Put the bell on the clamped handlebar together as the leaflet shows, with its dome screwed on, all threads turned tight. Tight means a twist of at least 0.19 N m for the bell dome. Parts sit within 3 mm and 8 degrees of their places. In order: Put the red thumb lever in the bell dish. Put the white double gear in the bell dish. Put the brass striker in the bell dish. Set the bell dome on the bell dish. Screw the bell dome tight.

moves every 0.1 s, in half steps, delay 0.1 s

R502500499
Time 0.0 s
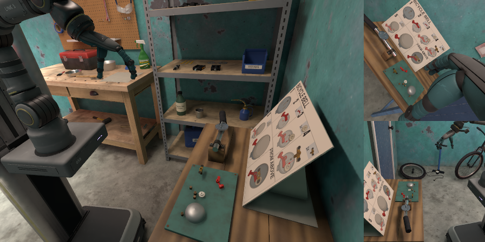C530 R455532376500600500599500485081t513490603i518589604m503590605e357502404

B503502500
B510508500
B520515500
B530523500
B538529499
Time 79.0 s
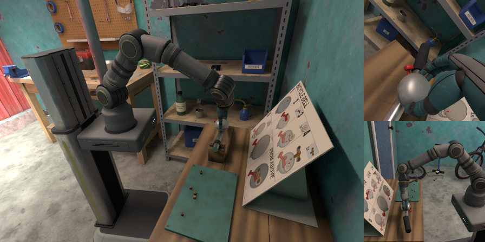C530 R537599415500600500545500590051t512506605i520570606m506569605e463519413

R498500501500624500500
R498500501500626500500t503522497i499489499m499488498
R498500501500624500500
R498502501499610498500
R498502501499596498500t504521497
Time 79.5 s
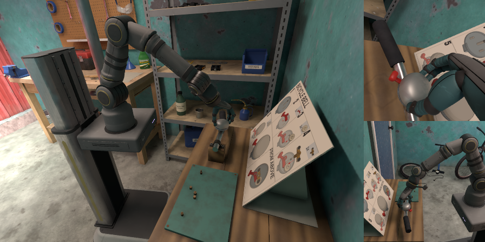C530 R537599415499600500598501521048t511508604i520569605m505569605e451508424

R499502503499584498500
R499502503500580500500e507502585
R500502504500578500500
R501502502498578501500e517520604
R501502502498588501500
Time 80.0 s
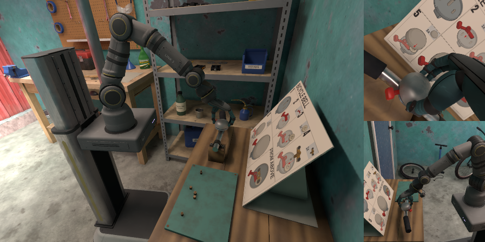C530 R537599415500600501592501461048t511509604i520570606m505569605e450507439

R501500502496604502500
R502498504496610500500
R502498504496604500500
R502500504497588499500
R502500504498570501500
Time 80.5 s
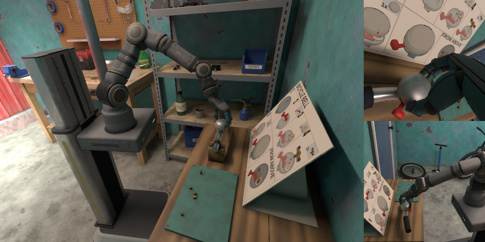C530 R537599415500600501544501410048t512509604i520569606m505569605e456517463

R502500504498554501500
R503500503499544503500
R503500503498538501500
R503500501500536500500
R501500502500536500500
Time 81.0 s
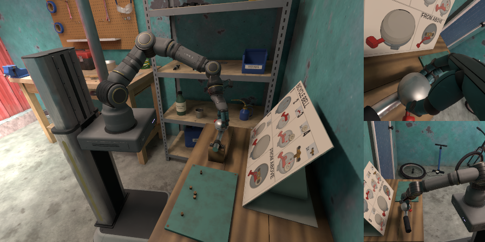C530 R537599415500600500507500400048t511509604i520569606m505569605e463527469

R503500501501536502500t505521497
R503500501501536502500
R503500501501536502500
R503500501500536500500
R503500501500536500500
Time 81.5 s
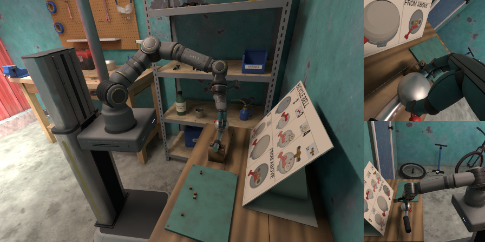C530 R537599415500600500481500402048t512509604i520569606m505569605e468532469

R503500501500536500500
R503500501501536502500
R503500501501536502500
R503500501501534502500
R503500501500534500500
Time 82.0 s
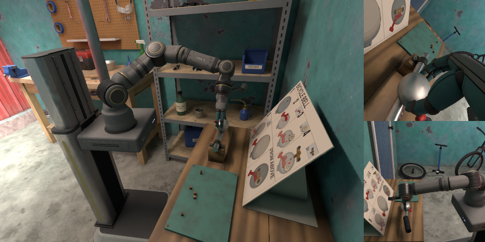C530 R537599415500600500456500410048t513509604i520569606m505569605e473536466

R503500501500536500500
R503500501500536500500
R503500501501536502500
R503500501501536502500
R503500501501536502500
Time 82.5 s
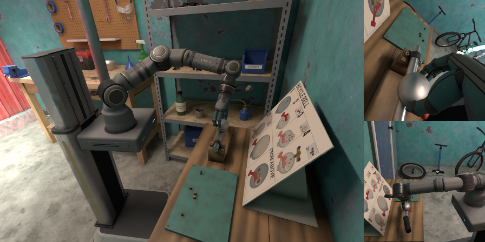C530 R537599415500600500435500424048t512509604i520569606m505569606e478541462

R503500501500536500500
R503500501500536500500
R503500501500528500500i498488498m500488497
R503500501501518502500
hold
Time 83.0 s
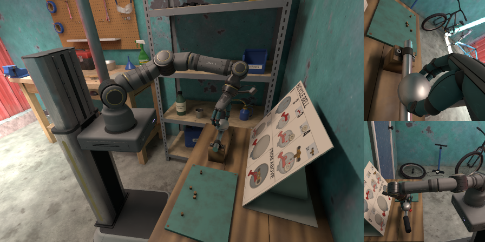C530 R537599415500600500419500442047t509509604i521569605m505569606e482545456

Rt509520498
R500500500500500500500
hold
hold
R502500499t510521497i497489499
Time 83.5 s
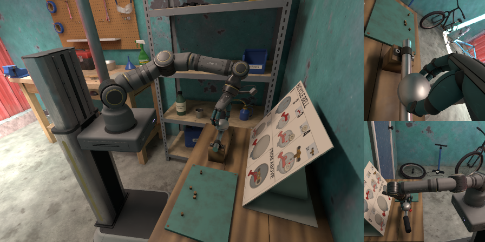C530 R537599415500600500418500443047t510509604i521569605m505569605e482545455

hold
hold
R502500499500508500500
R502500499500518500500
R502500499501522502500
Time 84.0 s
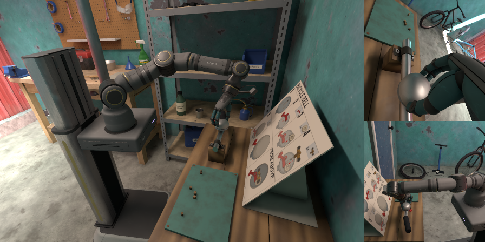C530 R537598415501600500417500444047t511509605i519569605m505569605e482545455

hold
hold
hold
hold
R500500500500496500500t507515498i499492499m500491498
R500496500500490500500t502504500i500498500m500497500
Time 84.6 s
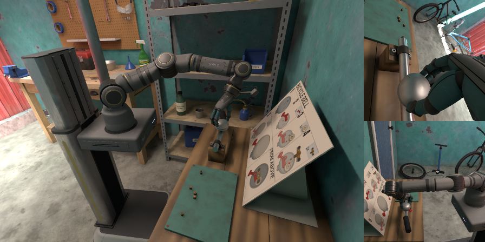C530 R537598415500600500413500451047t511509605i519569605m505569605e484546453

R500494500498486501500t500499500i500501500m500501500
R502490499498486501500t500499500i500501500m500501500
R502474499500494500500t500498500i500502500m500502500
R499460498500500500500t500497500i500503500m500502500
R493446499500484500500t500494500i500506500m500506500
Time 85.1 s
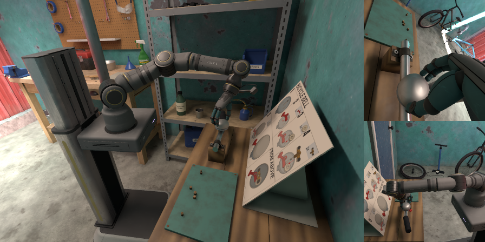C530 R537597415500600500417500444051t511507604i520571605m505571606e483545455

R486442502501458502500t501489500i500511500m500511500
R482448504501430502500t501487499i500511500m500514499
R478456505500412500500t502491499i500507500
R476466506500402500500t501495500i500505500m500505500
R476470504500398500500
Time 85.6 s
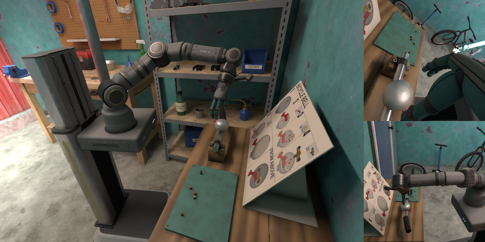C530 R535586415500600500439500421077t512494604i520584605m505585605e474534462

R476472504498396501500e393418525
R477474503498396501500
R478476505498400501500
R480478504500408500500
R482484504501422502500
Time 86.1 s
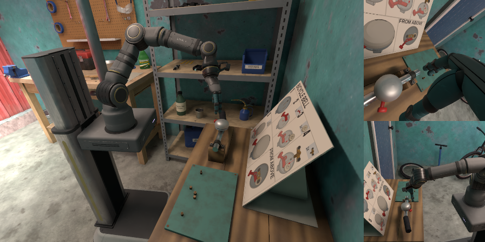C530 R530580417500600500509500400081t512492604i520586605m505586606e452516466

R486488502501438502500
R492492501500460500500
R497496499
R499498498500494500500
R501500497
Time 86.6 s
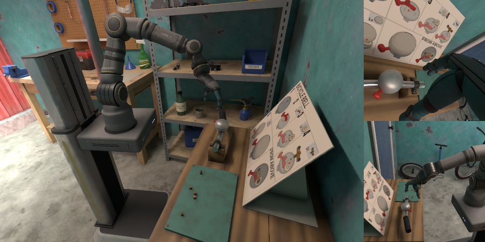C530 R527577417500600500549500413081t512492604i520586605m505586606e439507457

hold
hold
hold
hold
hold
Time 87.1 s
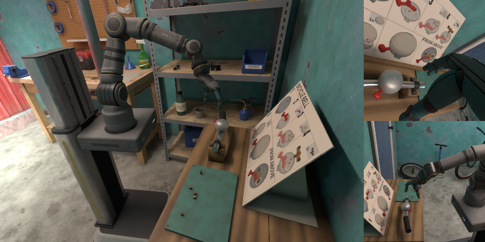C530 R527577417500600500549500413081t512492604i520586605m505586606e439507456

hold
hold
hold
hold
hold
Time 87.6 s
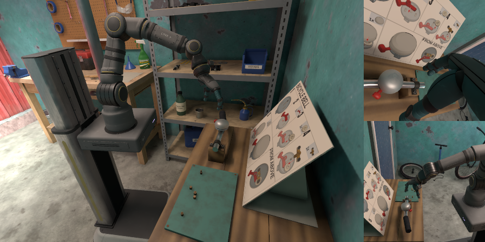C530 R527577417500600500549500413081t512492604i520586605m505586606e439507456

done
